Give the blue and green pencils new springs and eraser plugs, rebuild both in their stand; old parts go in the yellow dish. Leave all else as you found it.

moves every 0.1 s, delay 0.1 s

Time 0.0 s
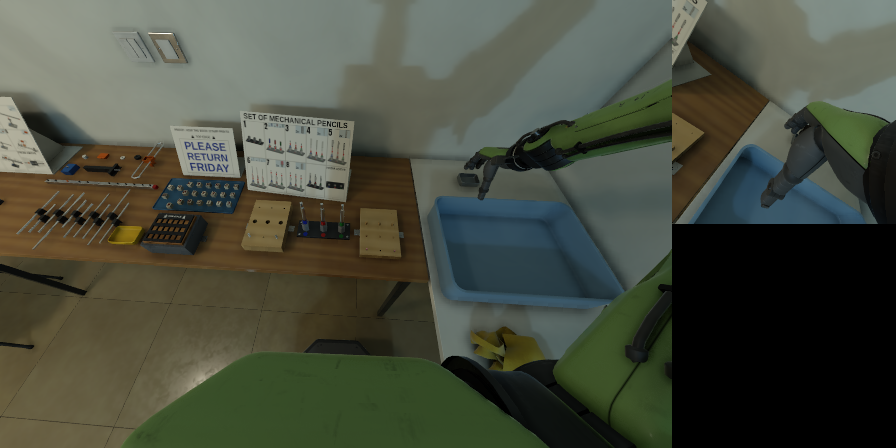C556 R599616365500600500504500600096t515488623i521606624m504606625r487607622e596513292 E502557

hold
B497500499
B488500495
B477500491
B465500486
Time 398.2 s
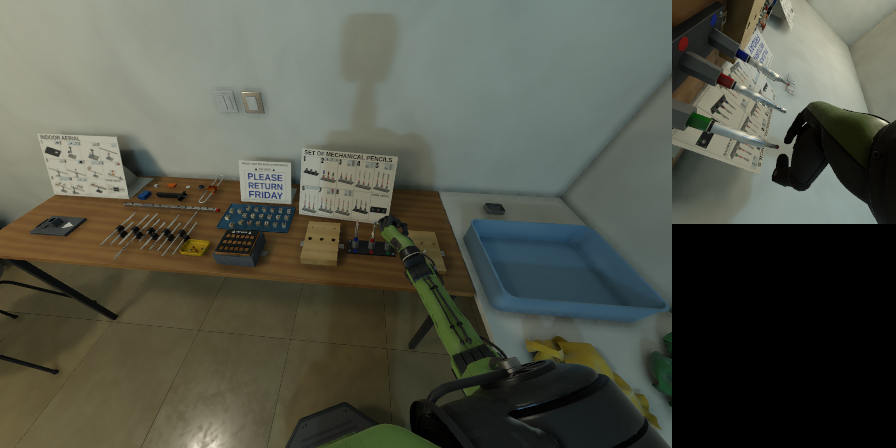C545 R552638395528493596407472526009t517530606i518565608m506543574r490540566e570626273 E483545

R521497493498497501500
R530499492489498504500
R533500491478502508500
R528499492473507511500
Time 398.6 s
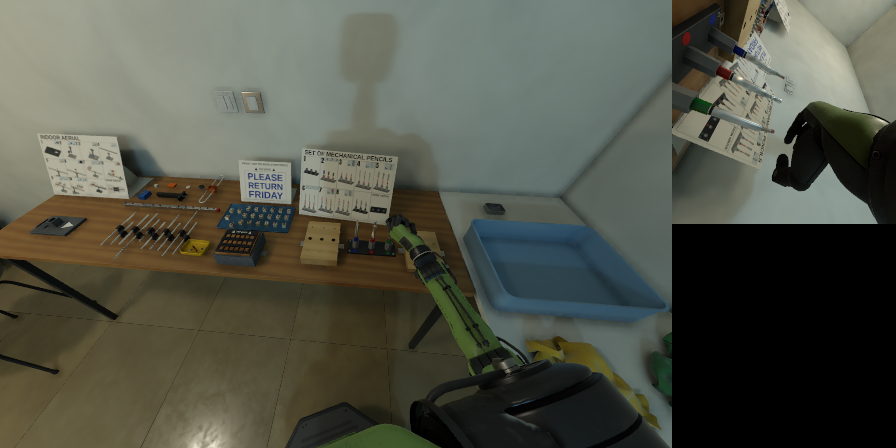C545 R560637393526500597407472525009t517530606i518565608m506543574r490540566e579622270 E483545

R521499493473513512500
R516501496476519513500
R514504497478522513500
R511507497481524514500
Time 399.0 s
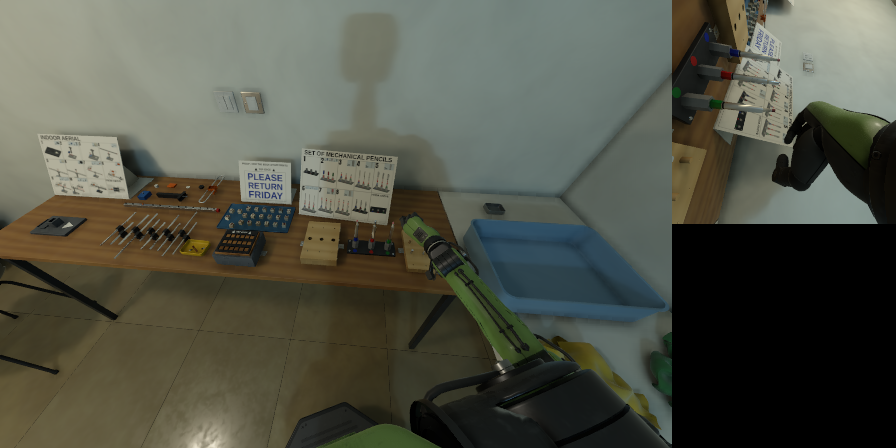C545 R570638390537541583419470551009t517530606i518565608m506543574r490540566e591615268 E483545

R509508497482525515500
R507509499484526516500
R505511500486526517500
R503512500487525518500
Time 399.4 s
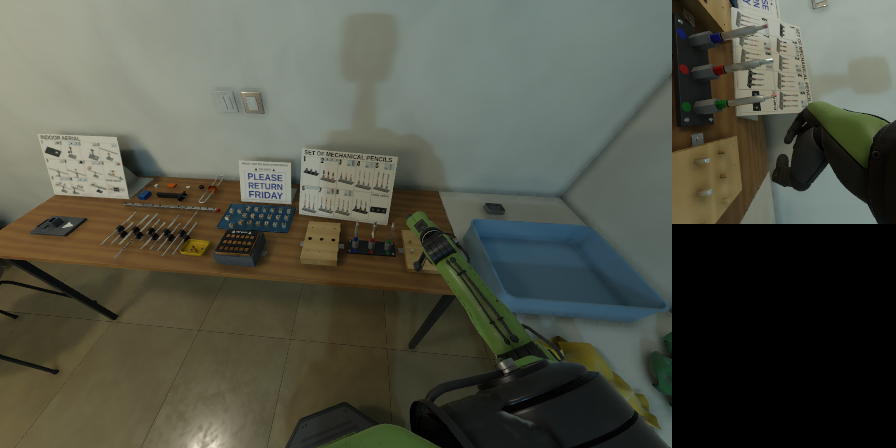C545 R575642387550569553450473582009t517530606i518565608m506543574r490540566e586617273 E483545

R503513500489525519500
R502513500492526520500
R501513500494526521500
R501513500496526520500
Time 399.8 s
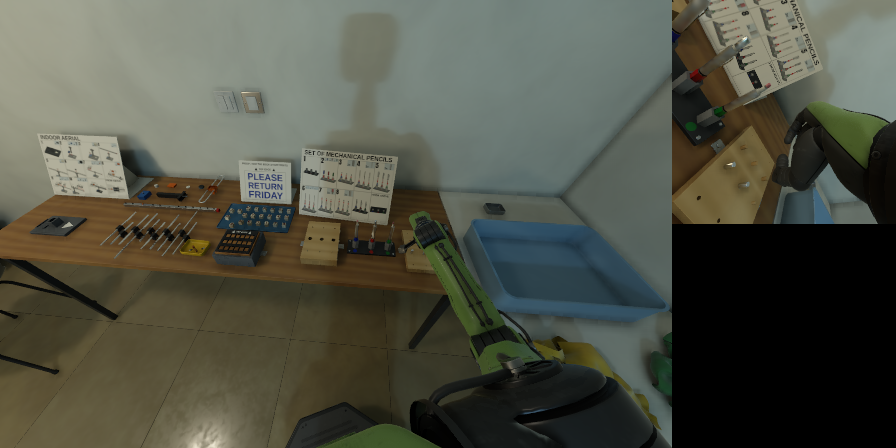C545 R576649386541588523491479597009t517530606i518565608m506543574r490540566e578618281 E483545

R501515499497526520500
R502517499500527520500
R501520499502526519500
R501524499502518514500
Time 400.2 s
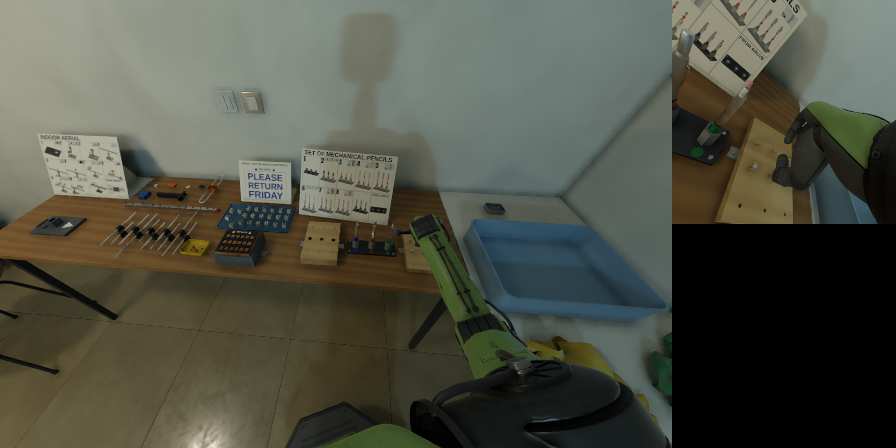C545 R575656385518598507534487593009t517530606i518565608m506543574r490540566e573618286 E483545

R501526500502509508500
R500522500501502504500
R500514499
R500506499
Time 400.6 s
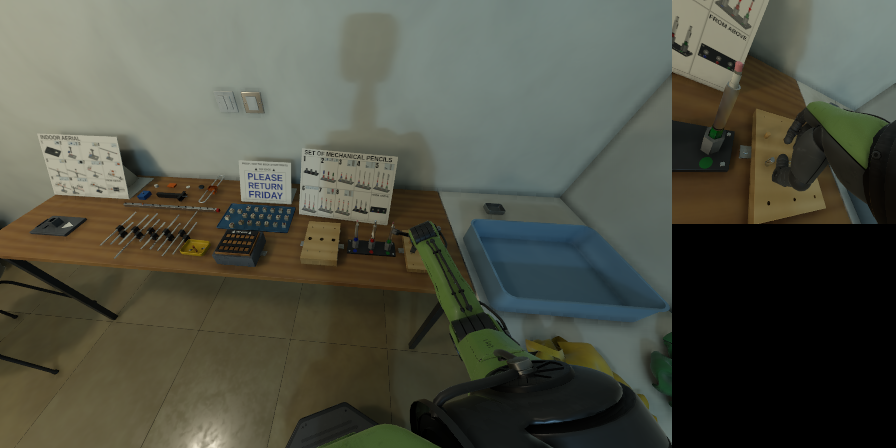C545 R575666385504600507551492586009t517530606i518565608m506543574r490540566e571619287 E483545

R500502500
hold
hold
hold
R500505500500498500500
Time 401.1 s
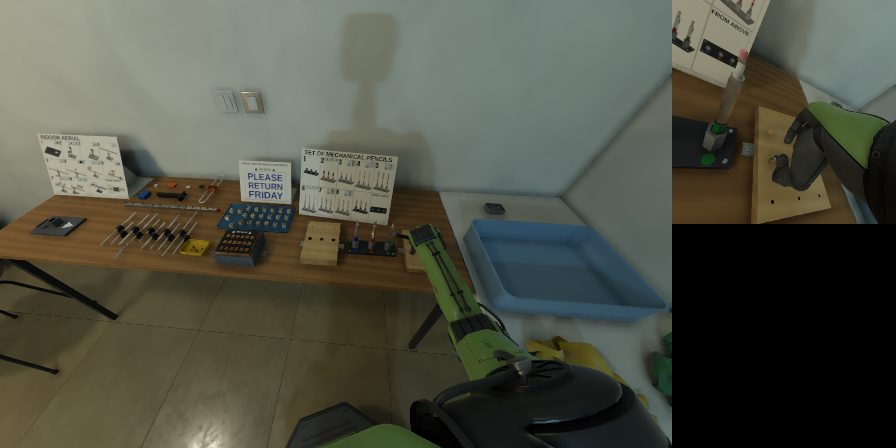C545 R575668385504600507550492586009t517530606i518565608m506543574r490540566e570619286 E483545

R500511500
R500516500500497500500
R500516500500497500500
R500514500500497500500
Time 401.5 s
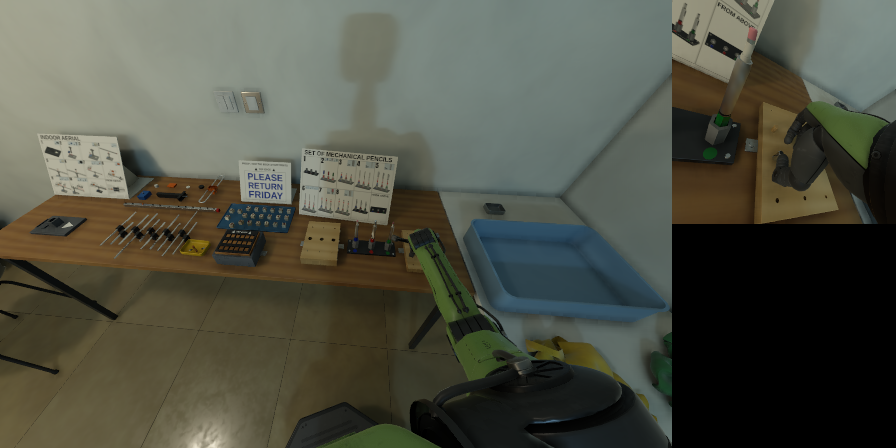C545 R575672385504600507547491588009t517530606i518565608m506543574r490540566e569620286 E483545

R500510500
hold
hold
hold
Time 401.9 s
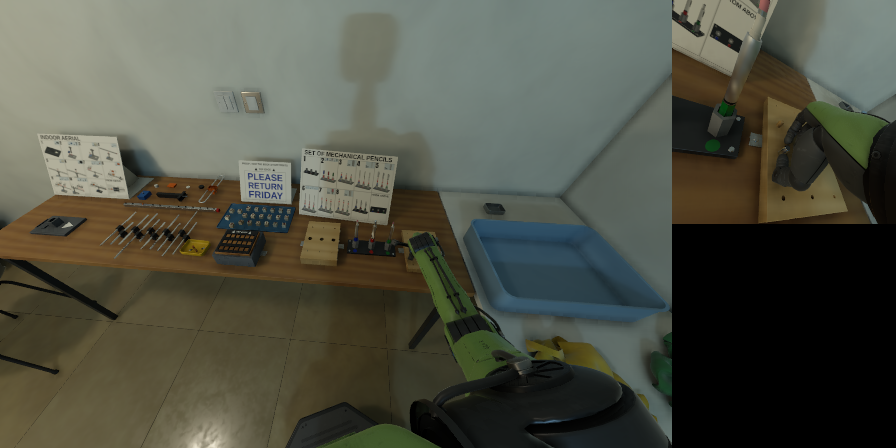C545 R575676385504600508546491589009t517530606i518565608m506543574r490540566e568620286 E483545

Rt500505500i500495500
hold
Ri500495500
Ri501495500
Ri501495500
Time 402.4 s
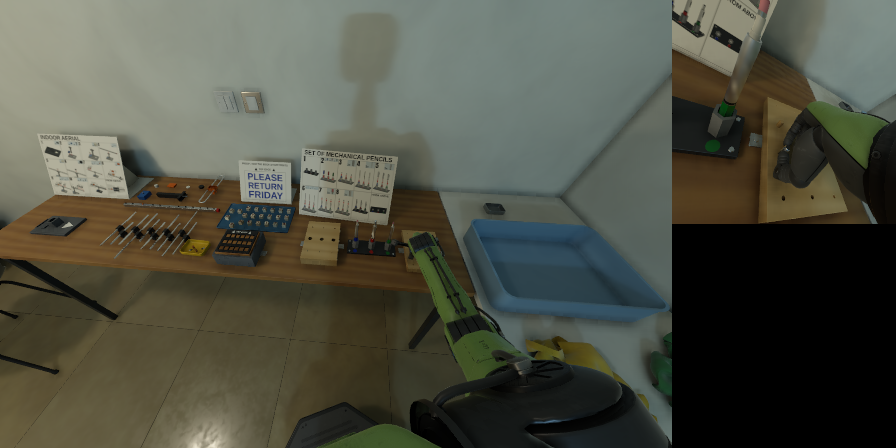C545 R575676385504600508546491589002t518534606i518560608m506543574r490540566e569620286 E483545

Rt500501500i501495500
Rt500502500i500495500
Rt500500499i500499499
Rt500502498i500497498m500500499r500500499
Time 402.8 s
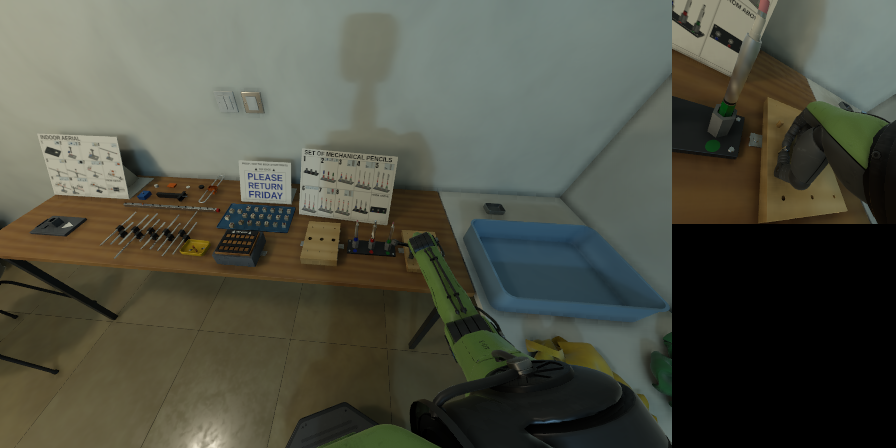C545 R575676385504600508546491589000t517535607i519556609m506543574r490540566e569620286 E483545

Rt501504497i501496496m500500497r500500497
hold
Rt501505498i501495498m500500497r500500497
Rm500500497r500500497
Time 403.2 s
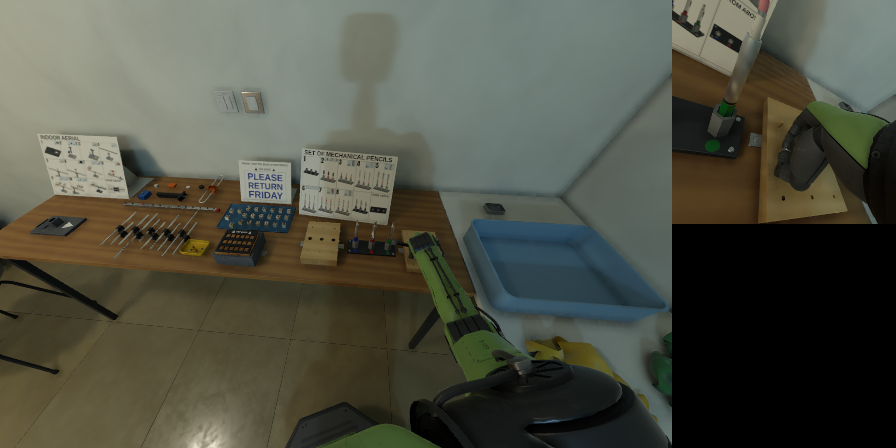C545 R575676385504600508546491589000t518535605i519555607m506543571r490540563e569620286 E483545

Rm500500497
Rm500500497r500500497
hold
Rm500500497r500501497
R499499500
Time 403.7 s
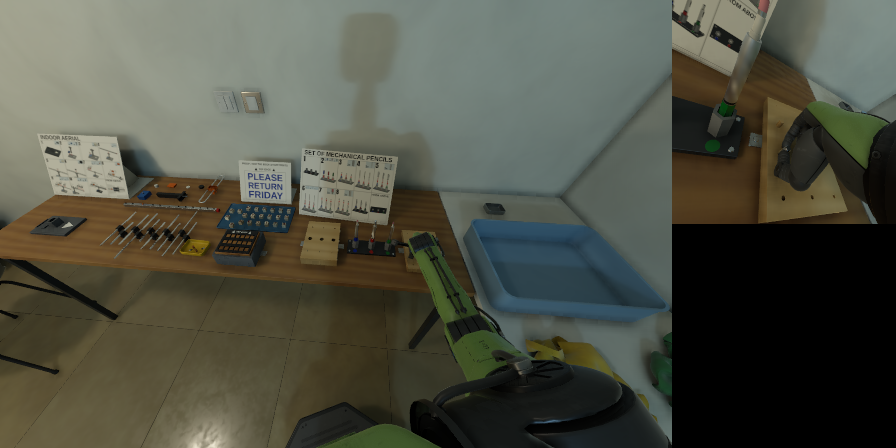C545 R575676385504600508546491589000t518535606i519555608m506543567r490540559e569620286 E483545

R499497500
R500495500500501500500m500501498r500501498
R500492499
R500491499500501500500
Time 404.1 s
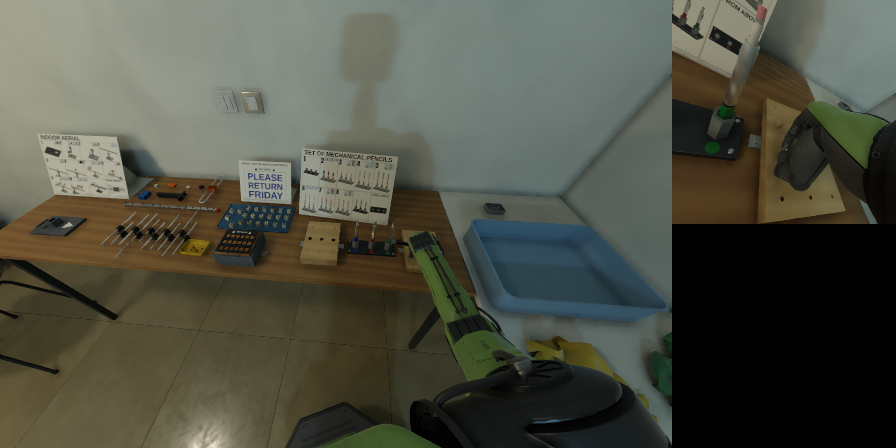C545 R575674385504600508546491588000t518535606i519555608m506544564r490542557e569620286 E483545

R500490500500502500500
R500487500500502500500
R500480501500503500500
R500471500500505500500
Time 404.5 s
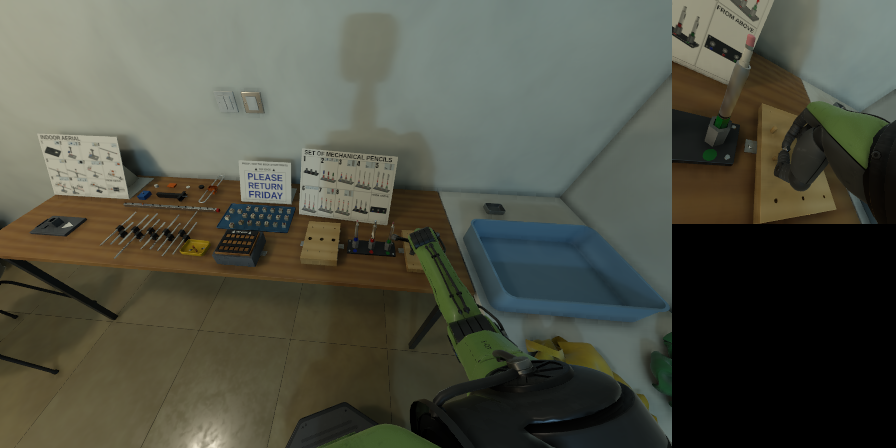C545 R575669385504600508549491587000t518535606i519555608m506544564r490542556e570620286 E483545

R500459500500507500500
R499452500500508500500
R500448500500508500500
R494450501499506500500
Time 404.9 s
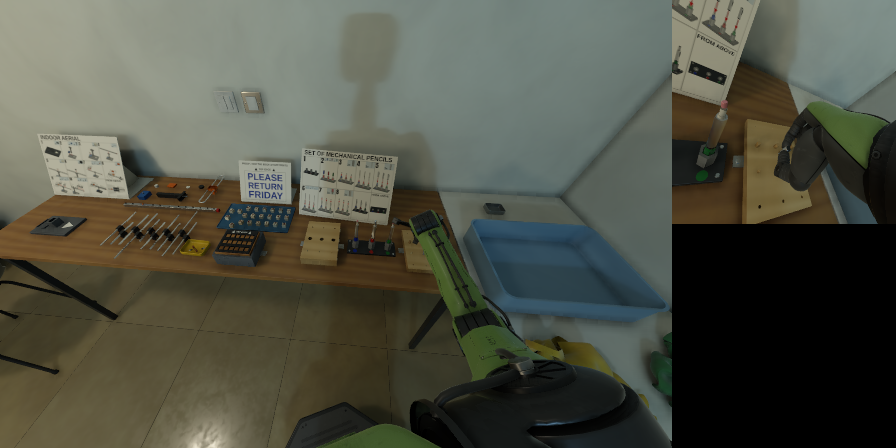C545 R574652385505600508557491581000t518535606i519555608m506544564r490542556e572617288 E483545

R484455503499500500500
R471468507499493501500
R458484510497488502500
R450496512495485503500
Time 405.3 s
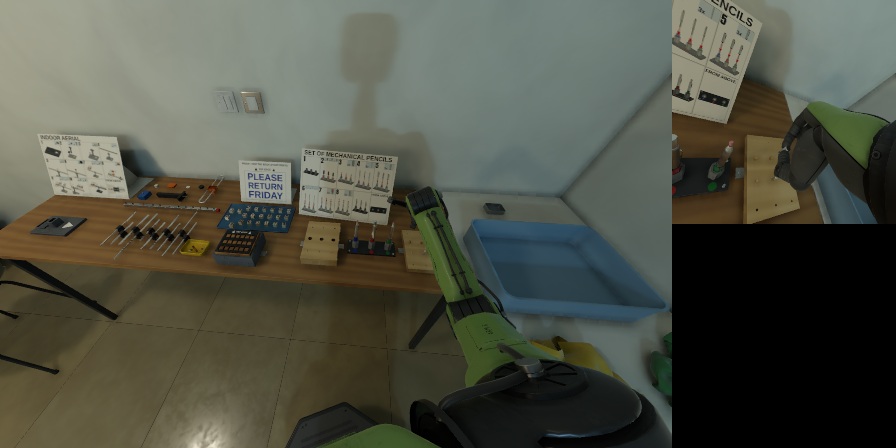C545 R566636387504600506555492583000t518535606i519555608m506544564r490542556e570614295 E483545

R448500513493485503500
R448501513492486504500
R447500513492486504500
R449500512492486503500
